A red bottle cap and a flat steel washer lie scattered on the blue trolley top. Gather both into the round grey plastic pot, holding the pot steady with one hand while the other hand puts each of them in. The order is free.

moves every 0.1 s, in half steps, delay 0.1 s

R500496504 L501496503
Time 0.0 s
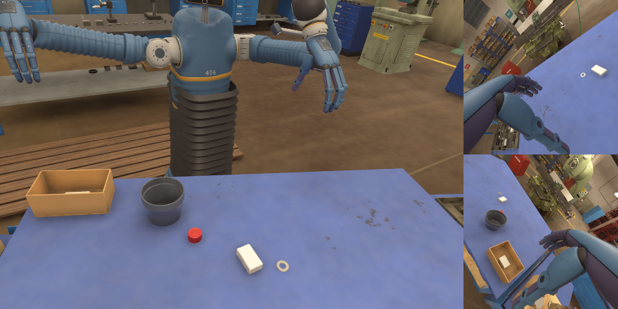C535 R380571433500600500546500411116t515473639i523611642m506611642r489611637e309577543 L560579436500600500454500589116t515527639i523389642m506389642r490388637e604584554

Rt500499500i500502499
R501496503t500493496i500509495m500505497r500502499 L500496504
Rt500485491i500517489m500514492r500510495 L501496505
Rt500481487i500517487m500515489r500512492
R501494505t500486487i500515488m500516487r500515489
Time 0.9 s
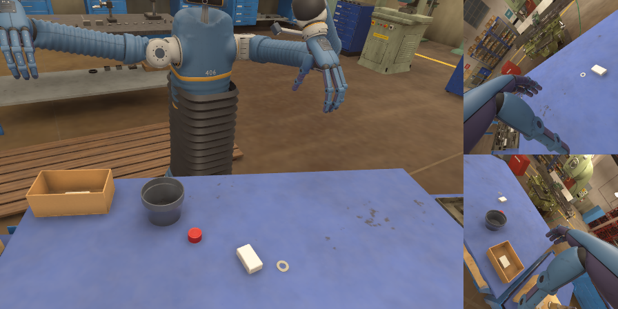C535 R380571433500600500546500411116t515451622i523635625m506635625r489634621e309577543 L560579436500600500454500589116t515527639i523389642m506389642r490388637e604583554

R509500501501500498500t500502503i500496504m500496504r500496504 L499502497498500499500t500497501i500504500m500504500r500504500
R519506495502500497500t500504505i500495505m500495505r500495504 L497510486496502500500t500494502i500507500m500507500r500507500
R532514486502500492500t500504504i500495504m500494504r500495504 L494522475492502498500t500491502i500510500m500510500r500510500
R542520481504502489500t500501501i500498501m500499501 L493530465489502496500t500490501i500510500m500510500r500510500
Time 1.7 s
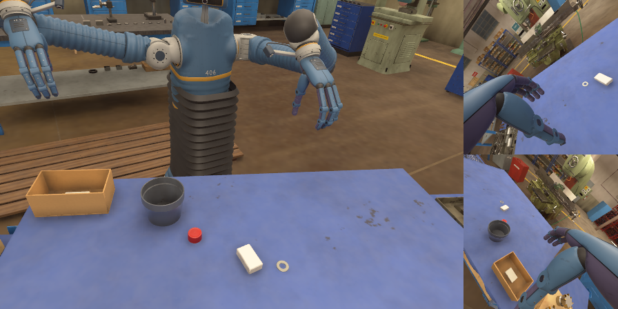C535 R394578426512599507545501411116t515457629i523627631m506628631r489629627e312570540 L557590423505599488458513590086t515510643i523409642m506409642r490408637e601590551

R565534469509502477500t500498499i500501500m499500500 L486552442478506494500t499497499i500511500m500510500r500511500e481534484
R565536469509502477500t500504503i500497502m500497502 L485550444476506493500t499495500i500510500m500510500r500510500
R565536469508502475500t500494496i500504499m500502500 L485550444476506493500t500492499i500510500m500511500r500510500
R564536471509502473500 L485552444476506493500t501492500i500510500m500511500r500511500
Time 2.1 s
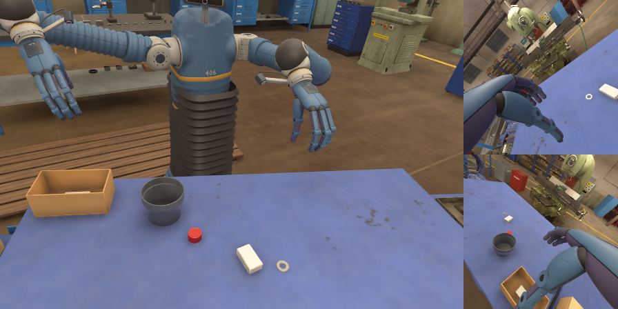C535 R409587419528595514544500410116t515461632i523624632m506626632r489629627e317566534 L554601409509596473463529588067t514504643i523423642m506422642r490422637e599597548

R562540470511504474500m500502499 L486554442476506493500t500494501i500511500m500511500r500511500
R562542470510504476500 L487554443476506490500t500492501i500505500m500505500r500505500
R564542471510502476500 L486554445476506490500t500490501i500505500m500504500r500504500
R563544472511502474500 L488554446476506493500t500489501e466540482
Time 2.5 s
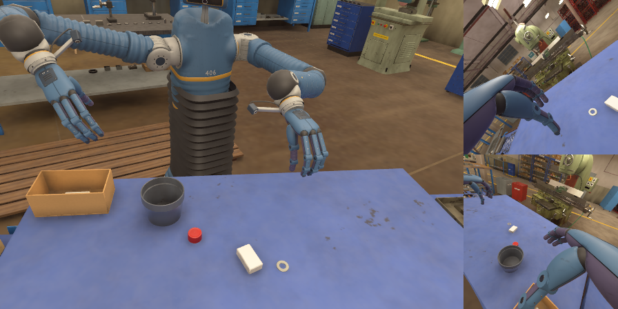C535 R423595412544587521543500410116t515457629i523627632m506628631r489629627e322565527 L551613395514589457469545584046t515495644i523433642m506434642r490433637e594606545

R560548473510504476500 L491554445476506493500t500489500m500502500
R559550475510504476500 L489554444476506493500t500496500i500503499m500502499r500501500
R558552477510502476500 L485558447479506492500t501483501i499510497m500506498
R556556477510502476500 L490560447479506492500t500499500i500499500m500500501
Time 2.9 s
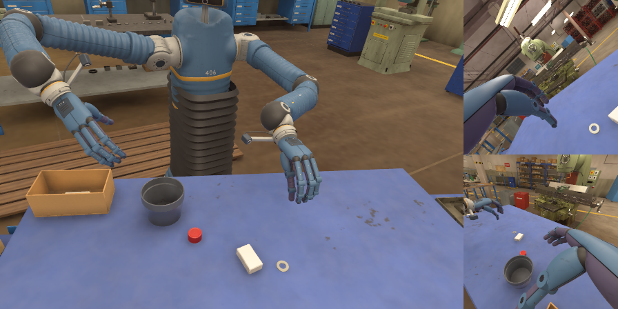C535 R436606406559577527541500409116t515457629i523627632m506628631r489629627e328567519 L549625382516581443475559577031t515483644i523438642m506437642r490435637e589614542

R551558481509504477500 L491560448481506493500t500494500i500501500m500501500e446530482
R546560486508504479500 L494558452481506493500t499505499i501494502m500497501e447508480
R538558490507502481500 L496552460484504495500e444494476
R528556496505502484500e511558469 L499548467490502497500e437504476
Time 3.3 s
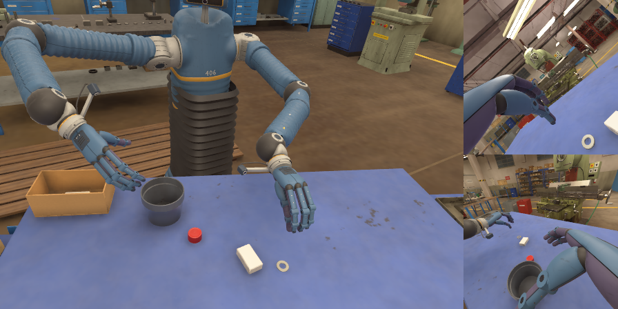C535 R447618402570565531540500408116t515457629i523627632m506628631r489629627e333573511 L547638370518572433482570569026t515479645i523438642m506437642r490435637e580620539

R519552500504502489500 L500540472
R511546504503502490500 L501536479
R508532507 L504528486t500501500
R505524508 L502524492
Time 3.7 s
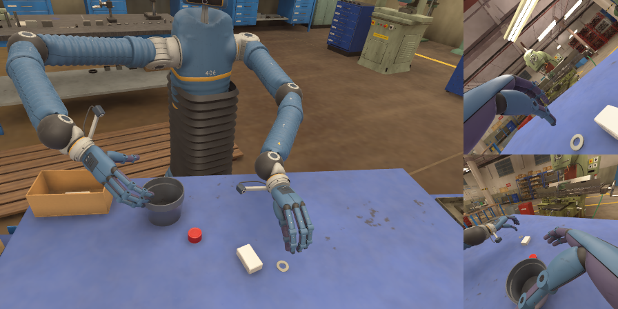C535 R451629401575558532539500408116t515457629i523627632m506628631r489629627e334582508 L547647364518570431483572568029t515480644i523436642m506436642r490435637e571621536

R504512505 L504512498
R502504504 L502502501
hold
hold
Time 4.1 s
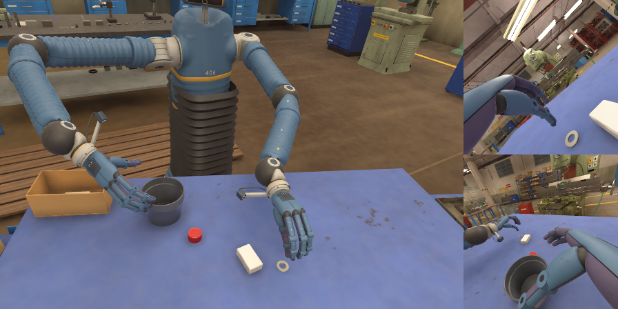C535 R452633402575558532539500408116t515457629i523627632m506628631r489629627e334584507 L547650362518570431483572568029t515481644i523436642m506436642r490435637e567623535

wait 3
R501492505 L501494505
R503490507 L502490508
hold
R501494505
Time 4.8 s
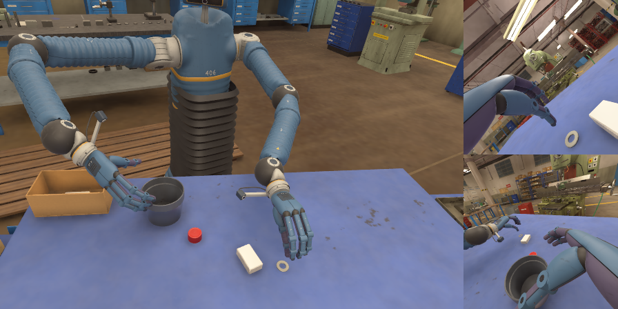C535 R452632402575558532539500408116t515457629i523627632m506628631r489629627e334583507 L547650362518570431483572568029t515481644i523436642m506436642r490435637e568623535

hold
hold
hold
R508508507t500502502i500497502m500497502r500497502 L500512500
R515524509t500501501i500498501m500499500 L498528496
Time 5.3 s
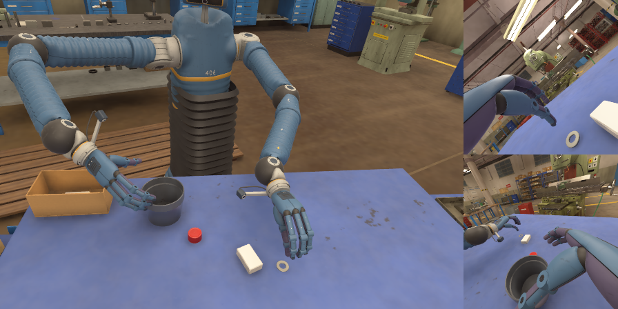C535 R452632402575558532539500408116t515457629i523627632m506628631r489629627e334583507 L547650363518570431483572568029t515481644i523436642m506436642r490435637e568623535

R522540511t500505503i500496502m500498501 L498540496
R523546512t500501501i500499501m500499501r500499501 L498540499
R524546514t500502501i500499500m500499500 L501532503
R522540513t500498499i500501500m500500501 L500520504
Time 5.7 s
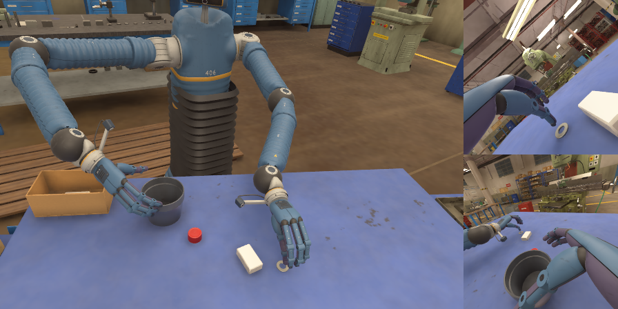C535 R456640404575558532539500408116t515461631i523624634m506625633r489626629e335586506 L547658361518570431483571568029t515481644i523436642m506436642r490435637e563627534

R517530510t500501501i500499501m500500501 L501508510e479504497
R514522508t500505503i500496502m500498501r500495503 L500504516t500503500e496504500
R509510505t500501501i500498501m500497501r500497502 L500502523t500506500e511508504
Rt500502501i500496503m500495503r500495503 L498502531t500507500e525510508
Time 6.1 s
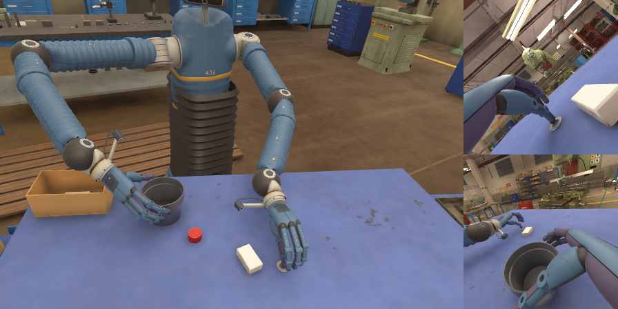C535 R459648405575558532539500408116t515461632i523623635m506625634r490624630e337588504 L547660362518570431483572567025t515476645i523436642m506436642r490435637e564628535

Rt500496498r500495503 L498500538508502502500t500510499
Ri500496503m500496503r500495503 L497500545516504505500t499511499
Ri500496503m500496503r500496503 L495498551520504505500t499513499
Ri500496503m500496503r500496503 L496500558525504505500t499511499
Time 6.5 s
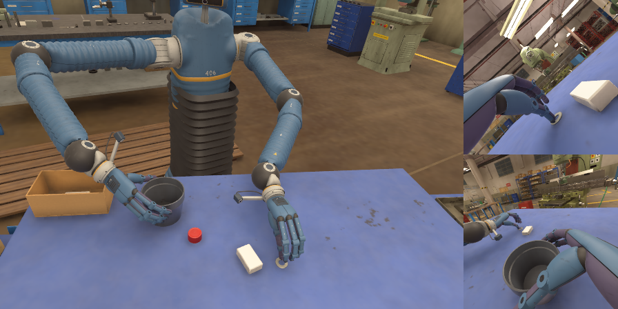C535 R460649405575558532539500408116t515460632i523619638m506619637r490617634e337588504 L546660369516573434482568571025t515477645i523436642m506436642r490435637e575628538

Ri500495503m500495503r500495503 L494500561526506506500
Ri500494503m500495503r500494501 L493500566528506508500e540472515
Ri500494501m500495502r500494500 L491502569531506507500t499507499e535468512
Ri500494501m500495501r500495500 L493502570532506505500e531472511
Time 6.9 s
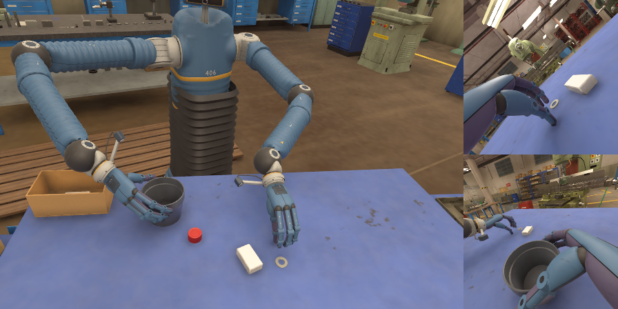C535 R460649405575558532539500408116t515459631i523612642m506613641r490611637e337588504 L544661382511584447482554582029t515481645i523436642m506436642r490435637e587624543

Ri500495500m500495501r500494500 L492502568531506507500t500506499e526480511
Ri500501500m500495500r500494500 L492502568529506506500e521484508
Ri500502500m500495500r500494500 L493500563527506505500e516484508
Rm500495500r500494500 L492500560527506505500t500505499
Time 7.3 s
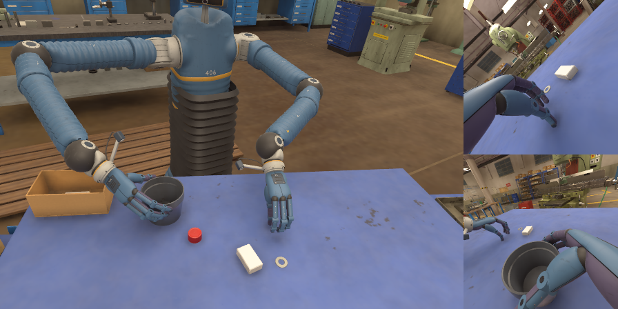C535 R460649405575558532539500408116t515459631i523607642m506607642r490603637e337588504 L542662397506594466484534592031t515483644i523436642m506436642r490435637e595618546

Rm500495500r500494500 L494500552524504503500
Rm500495500r500494500 L495498544520504502500t500503499
Rt500501500i500499500m501500500r500503500 L496498535t500503499
Rt500506503i500496501m501500500 L498496527504500500500t500502499
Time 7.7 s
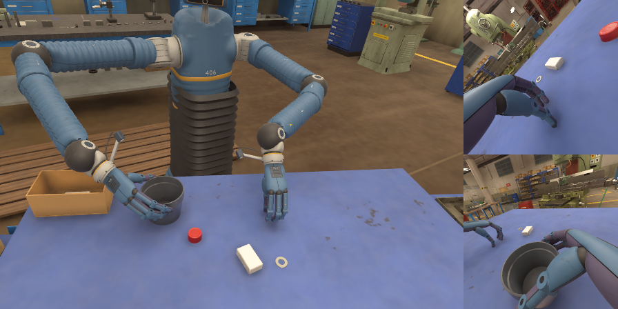C535 R460649405575558532539500408116t515458631i523609642m506602642r490596637e337588504 L540663408503598482487518597032t515484644i523436642m506436642r490435637e599615549

Rt500511506i500493501m500498500 L501490514504500500500
Rt500512507i500492502m499495500 L501480505508500502500t499502499
Rt499508505m500493500 L499466506519500504500t499501499
Rt499506503r500499500 L499458513528500503500t500499500e460464474
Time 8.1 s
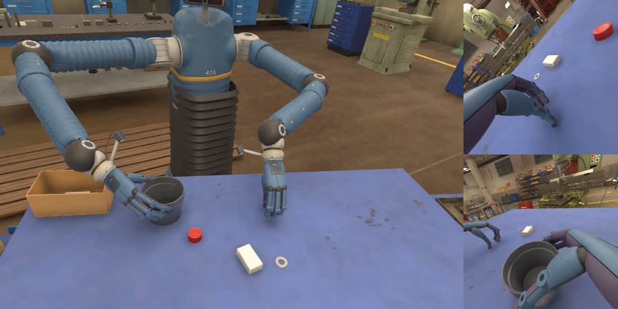C535 R460649405575558532539500408116t515463633i523606643m506604642r490600637e337588504 L540662411502599487487514598031t515482644i523436642m506436642r490435637e600614549

Rt499504502m500493500 L498462515530500504500
Rt500512505i499488500m500487500r500497501 L498472511527500505500
L500488507518500501500
R501496503500500500500
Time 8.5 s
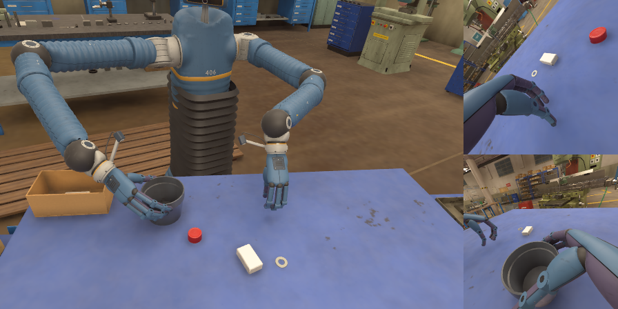C535 R460649405575558532539500408116t515463633i523604643m506602642r490599637e337588504 L539656415498600507487493599030t515481644i523436642m506436642r490435637e594608545

L501496505500500500500
L502494504
hold
L501494494496500500500
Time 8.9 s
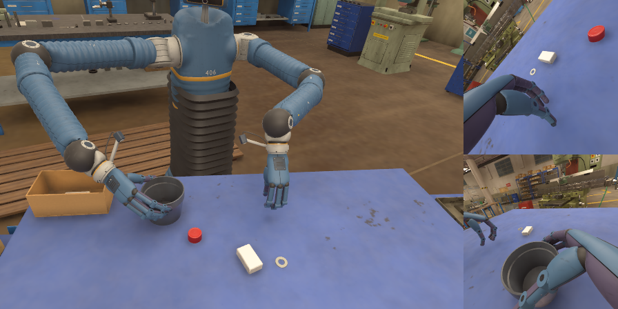C535 R460649405575558532539500408116t515462632i523604643m506601643r490598638e337588504 L539655415498600510487490599030t515481644i523436642m506436642r490435637e593607545

L503494479489498498500
L506492462481498496500
L507492449471498494500
L508492444466496494500e480508490
